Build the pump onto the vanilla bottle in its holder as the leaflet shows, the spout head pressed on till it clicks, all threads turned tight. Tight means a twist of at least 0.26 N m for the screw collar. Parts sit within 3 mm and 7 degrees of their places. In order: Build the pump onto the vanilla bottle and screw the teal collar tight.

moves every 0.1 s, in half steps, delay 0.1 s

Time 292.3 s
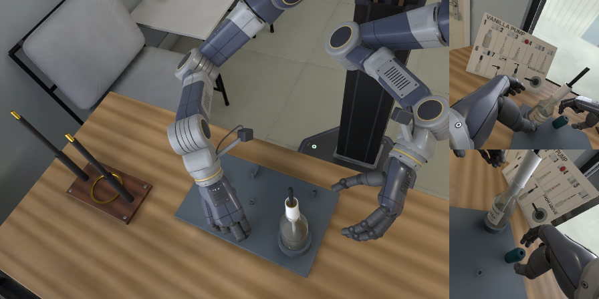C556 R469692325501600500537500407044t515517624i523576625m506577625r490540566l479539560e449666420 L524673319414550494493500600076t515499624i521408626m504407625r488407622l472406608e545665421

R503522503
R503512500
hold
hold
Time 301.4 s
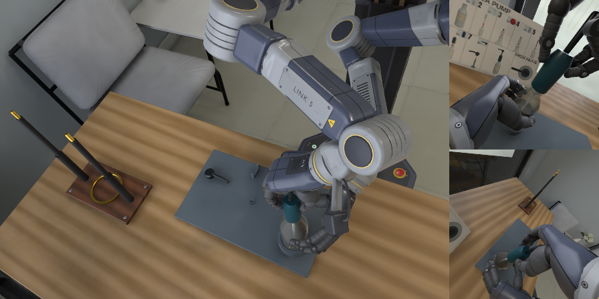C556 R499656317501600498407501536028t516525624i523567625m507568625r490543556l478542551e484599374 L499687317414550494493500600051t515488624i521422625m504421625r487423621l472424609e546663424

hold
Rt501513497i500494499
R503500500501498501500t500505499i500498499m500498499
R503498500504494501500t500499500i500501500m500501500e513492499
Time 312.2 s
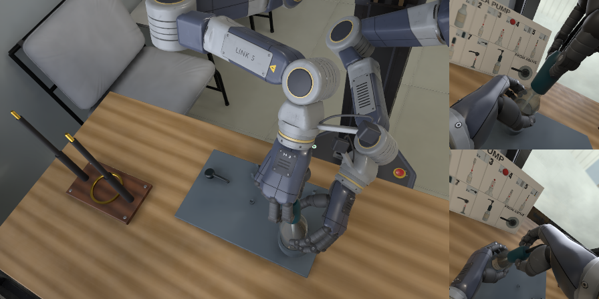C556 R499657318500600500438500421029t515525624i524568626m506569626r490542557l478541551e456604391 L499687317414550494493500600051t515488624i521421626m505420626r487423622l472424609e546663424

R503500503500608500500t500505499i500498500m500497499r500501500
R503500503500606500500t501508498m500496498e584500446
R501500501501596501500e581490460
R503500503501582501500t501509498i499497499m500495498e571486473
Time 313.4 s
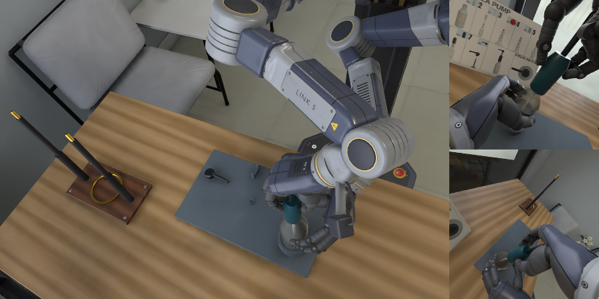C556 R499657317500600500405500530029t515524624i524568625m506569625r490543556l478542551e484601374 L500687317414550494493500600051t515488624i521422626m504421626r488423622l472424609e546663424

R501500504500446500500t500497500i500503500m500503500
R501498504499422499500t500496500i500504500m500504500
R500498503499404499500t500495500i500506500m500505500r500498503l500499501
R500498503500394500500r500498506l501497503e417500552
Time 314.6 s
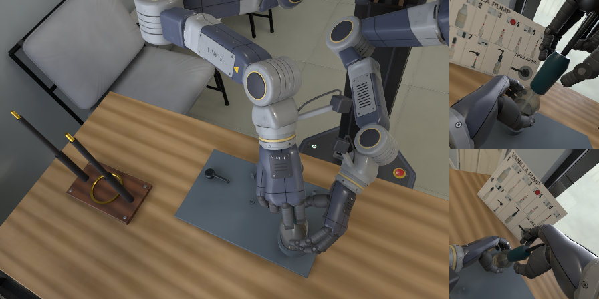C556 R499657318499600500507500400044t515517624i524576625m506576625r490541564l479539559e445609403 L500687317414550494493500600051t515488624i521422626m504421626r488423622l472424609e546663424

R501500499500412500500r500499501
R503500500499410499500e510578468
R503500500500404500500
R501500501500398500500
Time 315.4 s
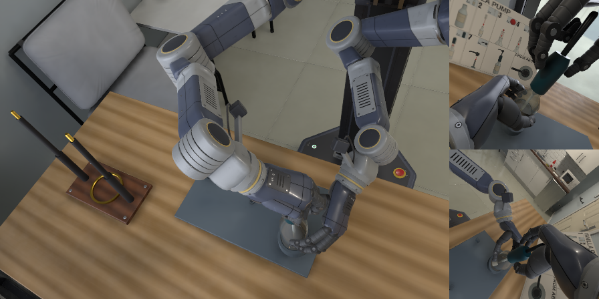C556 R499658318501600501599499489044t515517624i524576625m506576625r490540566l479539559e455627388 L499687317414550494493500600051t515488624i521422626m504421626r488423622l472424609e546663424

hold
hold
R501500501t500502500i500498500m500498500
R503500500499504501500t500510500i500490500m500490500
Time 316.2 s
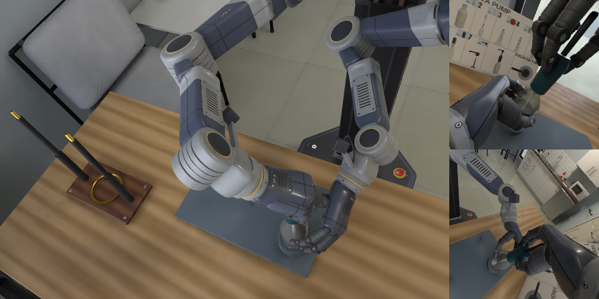C556 R499657317500600500600500497030t515524625i524568626m506569626r490540566l479539559e456626386 L499687317414550494493500600051t515488624i521422626m504421626r488423622l472424609e546663424

R503498503500528500500t504535485i498482494m499483492
R503498503501554501500t504533487r500500497l501501497
R503498503501578501500t505534486i497481494m500481493r500500497e452496557
R503498503499592501500l500500498
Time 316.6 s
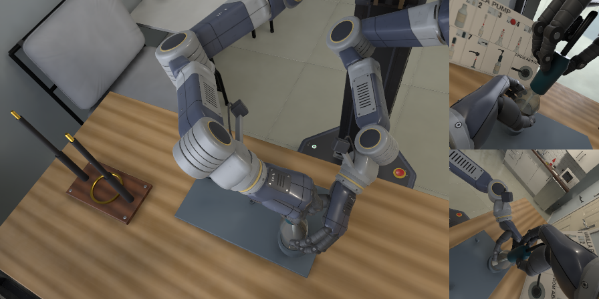C556 R499658317500600501597500474026t515527624i525568625m506568625r491540562l479539556e452627391 L500687317414550494493500600051t515488624i521422626m504421626r488423622l472424609e546663424

R503498503499594501500m500482493r500500497l500500498
R503498500499592499500e477460539
R503498500499590499500r499501497l500501498
R504498501500588500500e501432513
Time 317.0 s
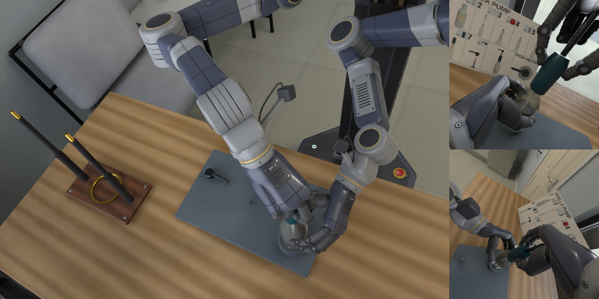C556 R499658318499600500558501418026t515527624i524567625m506568625r491540559l479540553e444621403 L499687317414550494493500600051t515488624i521422626m504421626r488423622l472424609e546663424

R504500501501588499500e514450489
R504500501501592499500t505535485r500501499l500501499e526472467
R503500500500598500500
R503500500500602500500e556460440
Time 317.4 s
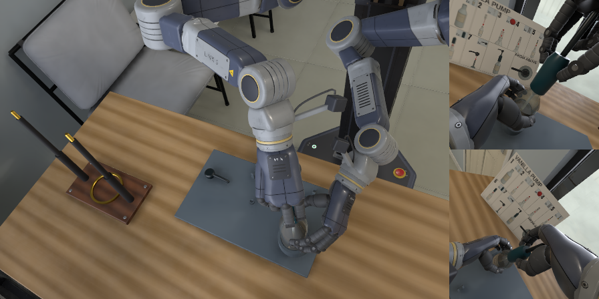C556 R499658318500600501494501400026t515527624i524568625m507568625r490541557l478541552e446611401 L499687317414550494493500600051t515488624i521422626m504421626r488423622l472424609e546663424

R503498500501604501500r500501499
R503498500501604501500e576478429
R503500500501600501500e577482436
R503498503501590501500t512534486i497484495r500501500
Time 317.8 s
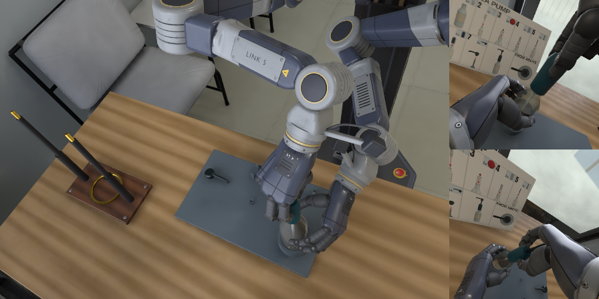C556 R499658317501600500426500433025t509527623i524566625m507569625r490542556l478542551e460604387 L499687317414550494494500600052t515488624i521422626m504421626r488423622l472424609e546663424

R501498504501582501500t516533487i497486495e563504456
R500498503500576500500t519532488i497487496e560500464
R501498501500568500500t515532488m498482493e557490473
R503498503500556500500t518531488i497487496e547490480
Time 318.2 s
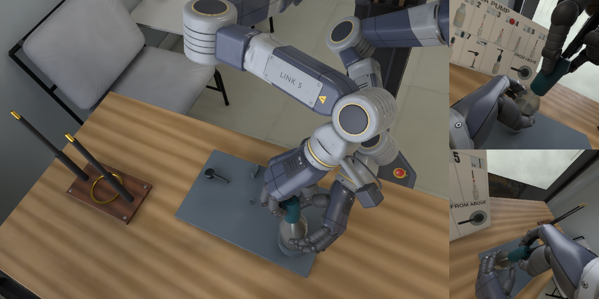C556 R499658317500600500401500490025t507527623i524565625m508569625r490543556l478542551e474603378 L499687317414550495494500600052t514488624i521422626m504421626r488422622l472424609e546663424

R503498503500542500500t522530488i497489496e536494485
R503498503501522499500t523529489 Lt505481498m501505498
Rm498483493
Rt518531488i497487496
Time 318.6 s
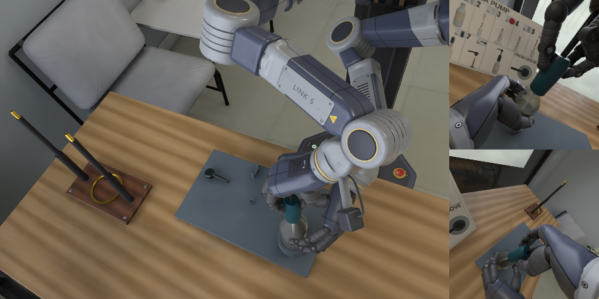C556 R499658317500600500402500519026t510527624i524566625m507569625r490543556l478542551e481601375 L499687317414550495494500600051t513488624i521422626m504421626r488423622l472424609e546664424

Ri497486496m499482493 Lt506482498m500505499
R501498501500500500500t513521494i498491498m499488496
R501498501500490500500t503505499i499498499m500497499
R501498501500482500500t500499500i500501500m500501500
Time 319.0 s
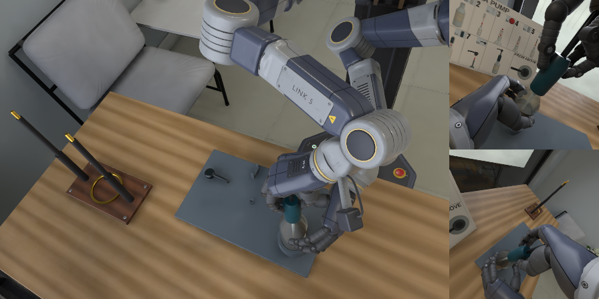C556 R499658317500600500402500518026t510526624i525566625m507569625r490543556l478542551e481601375 L499687317414550495495500600051t514488624i521422626m505421625r488423622l472424609e546664424

R501498504500482500500t500498500i500502500m500503500
R501500504500488500500t501497500i500503500m500504500
R503500503500494500500t501494500i500505500m500505500r500500501l500500501
R501498501t503491500i499511500m500507500r500499502
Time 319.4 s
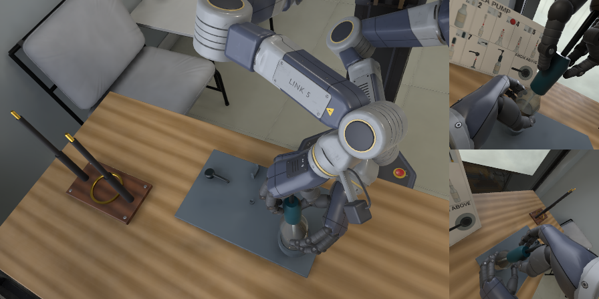C556 R499658318500600500400500506032t510523624i525569625m506572625r490543556l478542551e478600376 L500687317414550494493500600051t515488624i521422626m504421625r488423622l472424609e546663424

Rt503494500i499508500m500504500r500498506l501498505
R501498501t503498500i499503500r500499504l500499503
R501494501t503503500i499498500m500498500r500499507l501498506 Lt503488499i499505499m500503500r500502500
R501480501t502514499i499494500m500494499r500499504l501499503 Lt501497500i500501500m500501500r500501500
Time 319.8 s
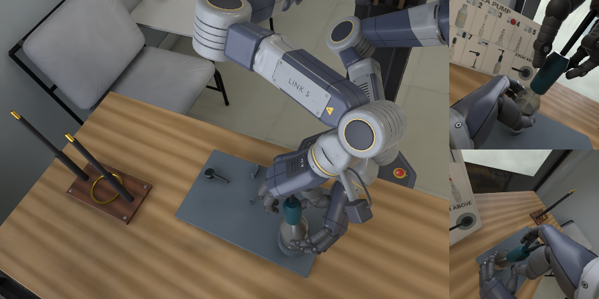C556 R499658317500600500400500505047t513516624i524578625m506578625r490541561l478540555e478600376 L500687317414550494493500600051t516488624i521422626m504421625r488423622l472424609e546663424

R503462503t501504500i500496500m500496500r500499504l501499503e507476507 Lt500501500i500499500m500499500r500499500l500499500
R500448506t501511498i500494499m500494498r499500500l500500501e506474509 Lt500502500i500498500m500498500r500497500l500497500
R493446513500496500500t500496500i501500500m500500501e488486511 L506496503t500503500i500497500m500496500r500496500l500496500
R473464529500488500500t500496501m500501501r500500501e454502525 L514490503t500505500i500493500m500495500r500493500l500493500
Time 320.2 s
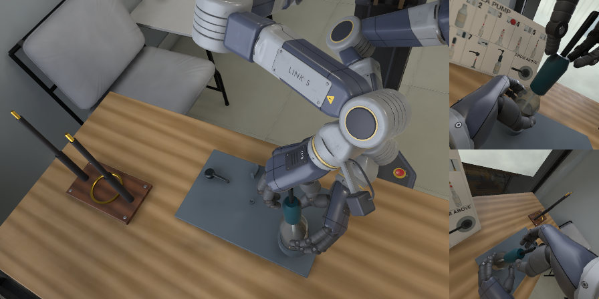C556 R499650318500600500400500505032t515525623i523572625m506572625r490540566l479539559e479596378 L500687317414550494493500600055t515490624i521420626m504419625r488422622l472423609e546663424

R453490546500482500500i500502501r500500501e430504540 L525486503t500508500i500489500m500491500r500488500l500485498
R442524556500478500500e420506552 L535478505t500506500m500492500
R441548557500476500500e420512558 L544474505
R442558558500476500500e425514564 L547476505
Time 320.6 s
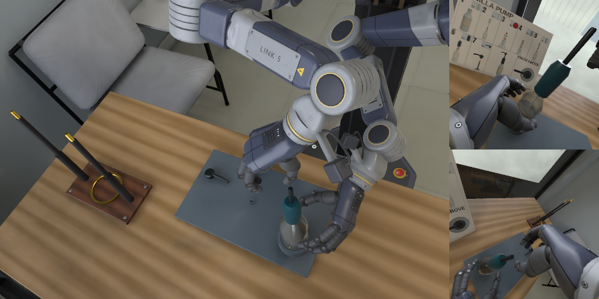C556 R490648326500600500400500492037t515521624i524573626m506573626r490540566l479539559e465596386 L504684317414550494493500600072t515497624i521409626m504410625r488410622l472408608e546663425

R444558557500478500500 L545476504
R444558560500478500500 L545474504
R442558558500476500500e436534578 L545474504
R442558558500476500500e441544582 L545474504
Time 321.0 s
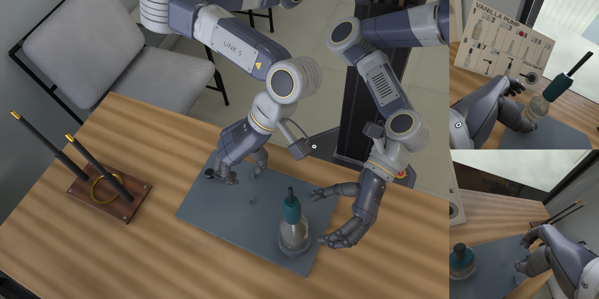C556 R477661339500600500403500474037t515521624i524573626m506573626r490540566l479539559e449600402 L514678318414550494493500600075t515498624i521408626m504409625r488409622l472407607e546664424

R442556558500478500500e449544588 L542474504
R442556558500478500500e457542597 L534480503
R444558557500476500500e466544603 L525486503
R444558557500476500500e477534606
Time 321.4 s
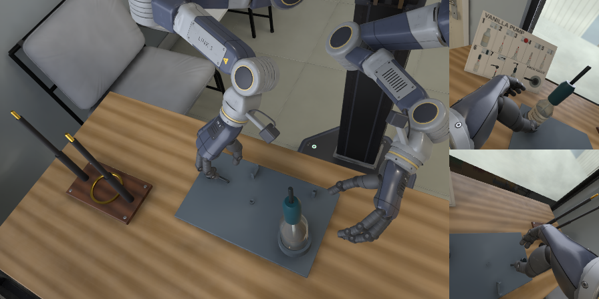C556 R463675352501600500409501457037t515521624i524573626m506573626r490540566l479539559e438609422 L523673319414550494493500600075t515498624i521408626m504409625r488409622l472407607e545665421

R445558556500478500500
R452562549499482501500 L503500500
R464560538499486501500
R483548519500492500500
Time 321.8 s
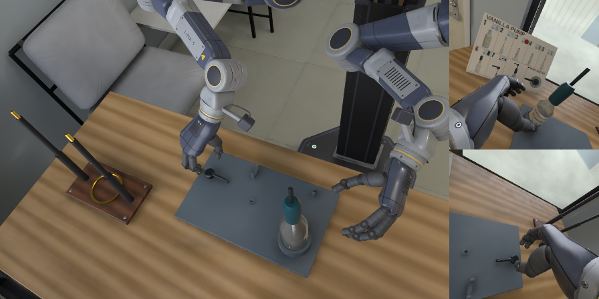C556 R451688364501600500418500443037t515521624i524573626m506573626r490540566l479539559e434617445 L524672319414550494493500600075t515498624i521408626m504409625r488409622l472407607e545665420

R496532507
R501518501e500508494
R503506500
hold
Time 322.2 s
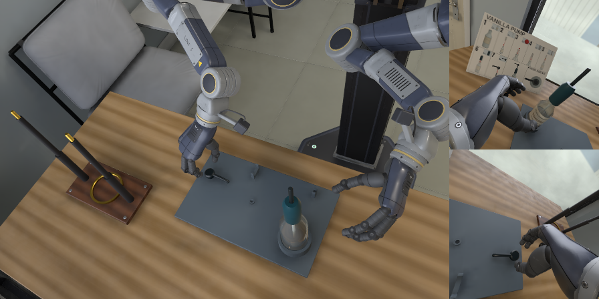C556 R448696366501600500420501440037t515521624i524573626m506573626r490540566l479539559e434621449 L524673319414550494493500600075t515498624i521408626m504409625r488409622l472407607e545665420

hold
hold
R503512500
R503526500501500501500
R503530500
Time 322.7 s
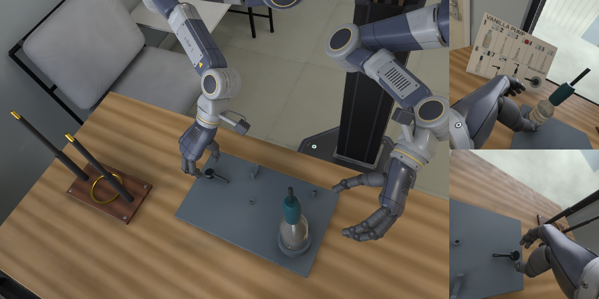C556 R449698366501600500420501440037t515521624i524573626m506573626r490540566l479539559e434622448 L524672319414550494493500600075t515498624i521408626m504409625r488409622l472407607e545665420

R501530501
R501524501499500501500
R501518501e499506499
R501508501e500502497
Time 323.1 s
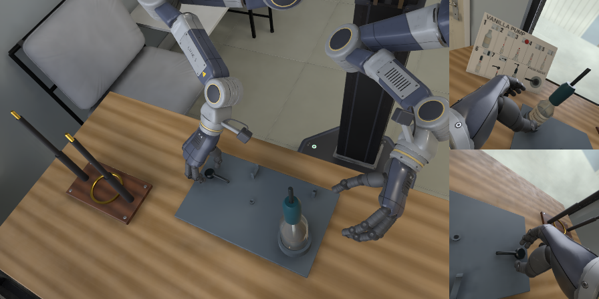C556 R449704366500600500420500440037t515521624i524573626m506573626r490540566l479539559e434627447 L524673319414550494493500600075t515498624i521408626m504409625r488409622l472407607e545665420

Re500500497
R503498500
hold
Rt500505500i500495500m500495500
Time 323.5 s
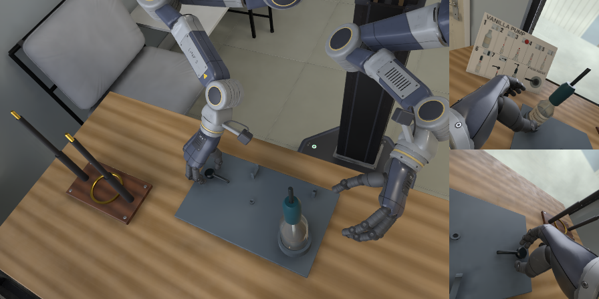C556 R448706366500600500420500440037t515521624i524573626m506573626r490540566l479539559e434627447 L524673319414550494493500600075t515498624i521408626m504409625r488409622l472407607e545665420

Rt500513500i500487500m500487500
Rt500513500i500487500m500487500
Rt500504499i500497499m500497499
Rt502516495i499494497m499494496r500500498l500500499
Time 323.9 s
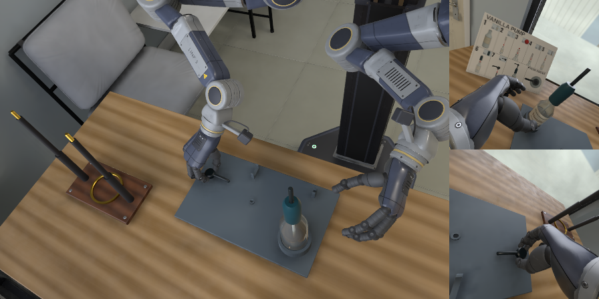C556 R448706366500600500420500440021t515528625i524564627m507564627r490540566l479539559e434627447 L524673319414550494493500600075t515498624i521408626m504409625r488409622l472407607e545665420

Rt503529489i498488495m499489494r500500497l501500497
Rt504533486i497484494m499485493r500500497
Rr500500497l501501497e504538516
Ri497482494m500484493r500500497e511576531
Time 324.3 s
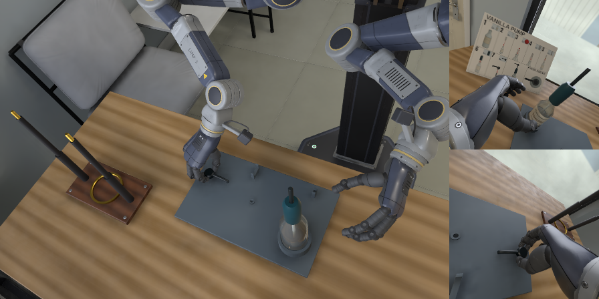C556 R448706366500600500420500440018t515531624i524564625m505564625r490540563l479539557e434627447 L524673319414550494493500600075t515498624i521408626m504409625r488409622l472407607e545665420

Rt503531487r500500497l500500498e518590536
Rr500500497l500500498e524590530
Re529590525
Rr500501497l500501498e535586519
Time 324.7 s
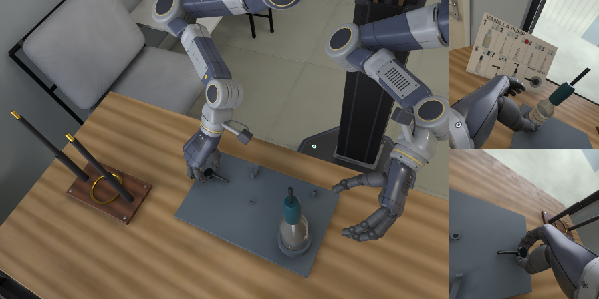C556 R448706366500600500420500440018t515531624i524564625m506564625r490540559l479540554e437645454 L524673319414550494493500600075t515498624i521408626m504409625r488409622l472407607e545665420

Re542584515
Re548584509
Rr500501499l500501499e552582505
Re557576498
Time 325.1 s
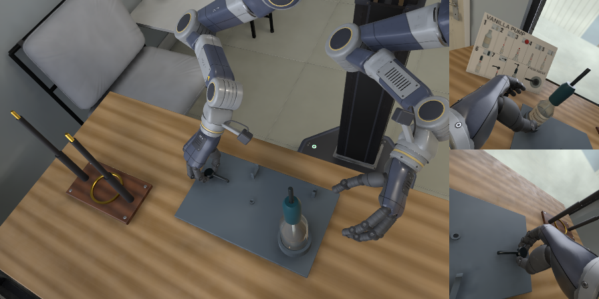C556 R448706366500600500420500440018t515531624i524564625m506564625r490541557l478541552e447664457 L524673319414550494493500600075t515498624i521408626m504409625r488409622l472407607e545665420

Re560572493
Rr500501499e564568488
Re565562484
Re567556480
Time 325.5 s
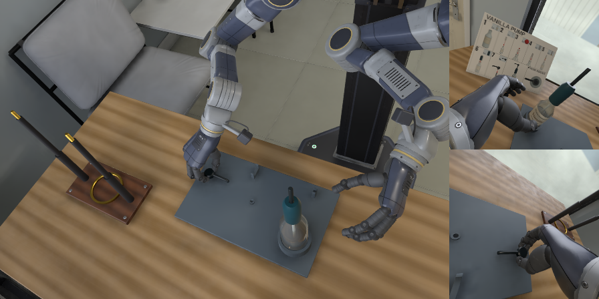C556 R448706366500600500420500440018t515531624i524564625m506564625r490542556l478542551e460680456 L524673319414550494493500600075t515498624i521408626m504409625r488409622l472407607e545665420

Re568550476
Re567544474
Re564538471
Re561530471
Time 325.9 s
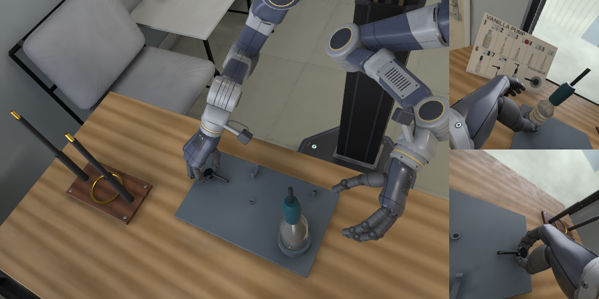C556 R448706366500600500420500440018t515531624i524564625m506564625r490542556l478542551e475691451 L524673319414550494493500600075t515498624i521408626m504409625r488409622l472407607e545665420

R503498500e556524471
Re551518473
Re544514477
Re537512478
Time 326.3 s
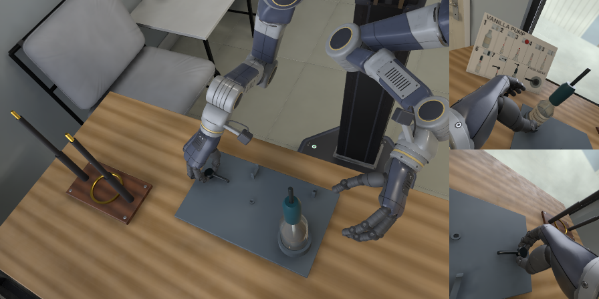C556 R448705366500600500420500440018t515531624i524564625m506564625r490542556l478542551e487697445 L524672319414550494493500600075t515498624i521408626m504409625r488409622l472407607e545665420

Re533510479
Re529506484
Re524504485
R501500501500500500500e523504486
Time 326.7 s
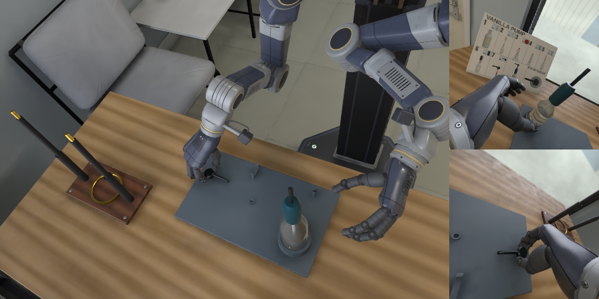C556 R448705366500600500420500440018t515531624i524564625m506564625r490542556l478542551e495699441 L524672319414550494493500600075t515498624i521408626m504409625r488409622l472407607e545665420

Re520504486
R503496500e516502488
R503484500e502500487
R503470500
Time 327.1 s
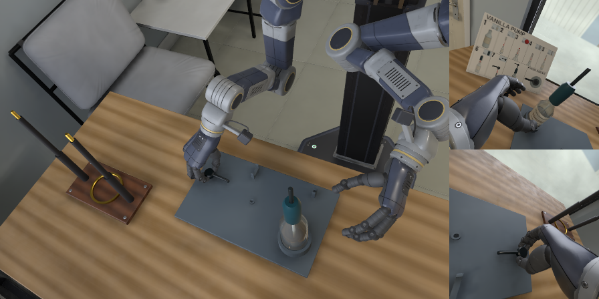C556 R449705366500600500420500440018t515531624i524564625m506564625r490542556l478542551e499700438 L524672319414550494493500600075t515498624i521408626m504409625r488409622l472407607e545665420

R504454499
R506438494500502500500
R512424486500504500500
R519418476500506500500
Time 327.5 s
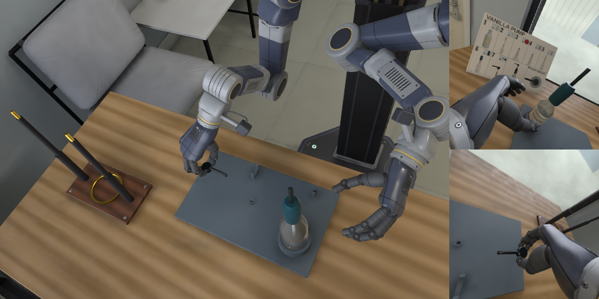C556 R449694365500600500419500441018t515531624i524564625m506564625r490542556l478542551e493698433 L524673319414550494493500600075t515498624i521408626m504409625r488409622l472407607e545665420

R516438479500506500500
R512464489
R509476492500504500500
R509476492
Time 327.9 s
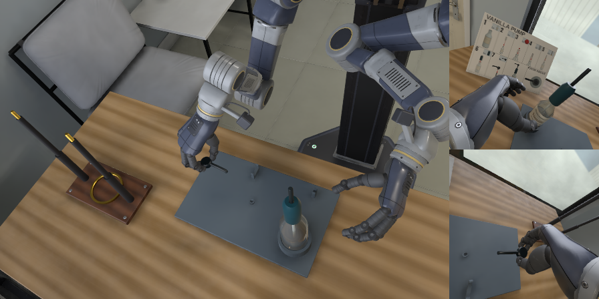C556 R452683361500600500417500444018t515531624i524564625m506564625r490542556l478542551e483693422 L524673319414550494493500600075t515498624i521408626m504409625r488409622l472407607e545665420

R507478493500502500500
R509478492500502500500e508492468
R506474489499502501500e535494450
R506472489499502501500e565494435
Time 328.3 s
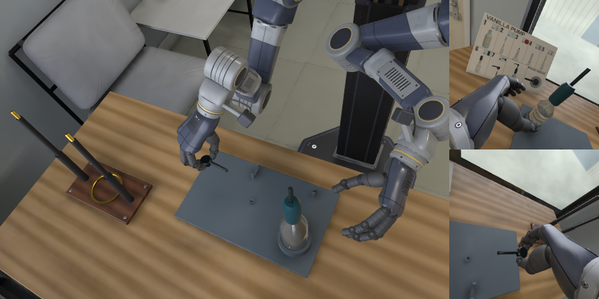C556 R453678359500600499416500446018t515531624i524564625m506564625r490542556l478542551e482691417 L524673319414550494493500600075t515498624i521408626m504409625r488409622l472407607e545665420

R512472489501504501500e585488424
R519456482503506500500e591468407
R525438474503508500500e588444395
R533426465500510500500e582428401
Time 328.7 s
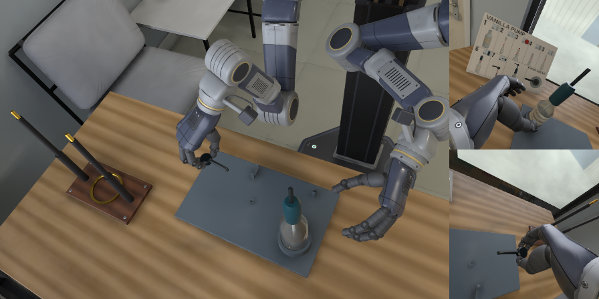C556 R456669355500600500414500449018t515531624i524564625m506564625r490542556l478542551e498687399 L524672319414550494493500600075t515498624i521408626m504409625r488409622l472407607e545665420

R539420460500510500500e574420415
R546418456501510501500e565418432
R552422453501512501500e562422449
R557430450499512501500e560428461
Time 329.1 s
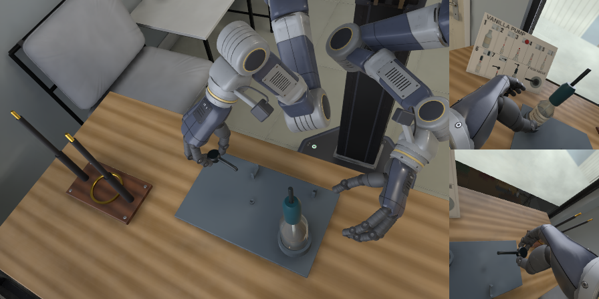C556 R465652346501600500411501455018t515531624i524564625m506564625r490542556l478542551e514670380 L524673319414550494493500600075t515498624i521408626m504409625r488409622l472407607e545665420

R563438447499512501500e554436473
R567446446500512500500e550442482
R572452445500510500500e548444490
R575458445499510501500e550446494
